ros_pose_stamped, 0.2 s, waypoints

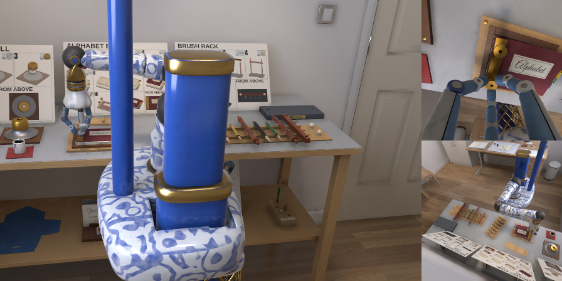R 411 268 859, 1 -1 -100, -29 -96 1, 16, tips 0 -15 146, 13 7 147, -15 8 146. Base. Camera -1033 200 1476, 88 -24 -41, -23 -97 6
pose: {position: {x: 0.4115, y: 0.2684, z: 0.8590}, orientation: {x: 0.990, y: -0.144, z: 0.005, w: 0.004}}
gripper: {position: 0.0156}
thumb: {thumb_x: 0.0000, thumb_y: -0.0154, thumb_z: 0.1459}
index: {index_x: 0.0133, index_y: 0.0074, index_z: 0.1467}
middle: {middle_x: -0.0149, middle_y: 0.0079, middle_z: 0.1463}
base: {forward: 0.0000, left: 0.0000, turn_left: 0.000}

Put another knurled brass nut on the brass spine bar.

pose: {position: {x: 0.4116, y: 0.2689, z: 0.8548}, orientation: {x: 0.990, y: -0.144, z: 0.005, w: 0.003}}
gripper: {position: 0.0007}
thumb: {thumb_x: 0.0000, thumb_y: -0.0037, thumb_z: 0.1399}
index: {index_x: -0.0037, index_y: -0.0020, index_z: 0.1365}
middle: {middle_x: 0.0014, middle_y: -0.0015, middle_z: 0.1373}
base: {forward: 0.0000, left: 0.0001, turn_left: 0.000}
